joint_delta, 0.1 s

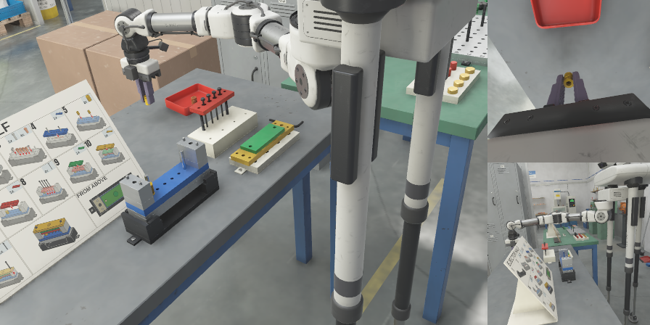R joints 36 89 -92 54 -90 88 -73, 904 -108 81, 0 0 -100, -100 0 0, 17. Torso joints 668. Base. Camera -157 702 698, 55 -62 -56, -79 -61 -10

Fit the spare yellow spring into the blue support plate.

R506535537514508552508483 B500500500
